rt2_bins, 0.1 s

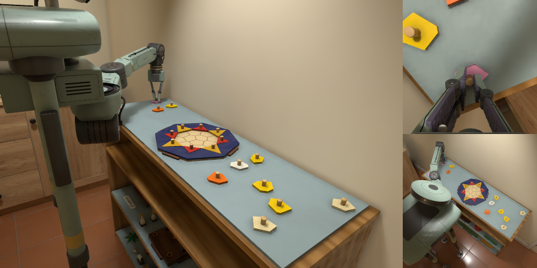R 652 544 38, 0 0 -100, -90 43 0, 11. Base. Camera 71 -745 457, 52 75 -41, 84 -55 5

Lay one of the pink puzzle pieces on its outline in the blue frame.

0 128 126 135 128 128 131 255 128 128 128
